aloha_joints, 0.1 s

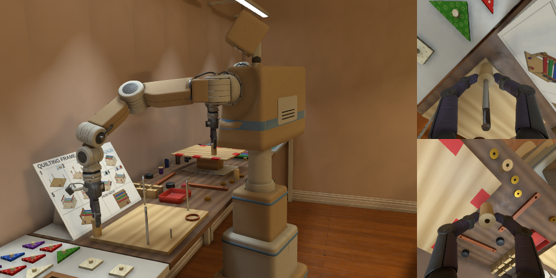R joints 107 24 -118 105 -66 9 34, 380 -206 184, 0 0 -100, -71 70 0, 23, tips 0 -19 145, 0 20 147. L joints 91 25 129 68 53 13 -35, 331 589 69, 1 -1 -100, 89 -45 1, 24, tips 0 20 146, 0 -21 146. Torso joints 587. Base. Camera -633 1262 548, 57 -80 -18, -82 -58 -3
[1.584, 0.441, 2.256, 1.195, 0.929, 0.232, -0.614, 0.19, 0.000, 0.020, 0.146, 0.000, -0.021, 0.146, 1.860, 0.417, -2.053, 1.827, -1.156, 0.159, 0.591, 0.18, 0.000, -0.019, 0.145, 0.000, 0.020, 0.147, 0.587, 0.000, 0.000, 0.000]

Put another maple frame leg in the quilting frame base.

[1.585, 0.441, 2.255, 1.195, 0.929, 0.231, -0.614, 0.22, 0.000, 0.023, 0.146, 0.000, -0.024, 0.146, 1.860, 0.417, -2.053, 1.827, -1.156, 0.159, 0.591, 0.06, 0.000, -0.007, 0.141, 0.000, 0.001, 0.140, 0.587, 0.000, 0.000, 0.000]
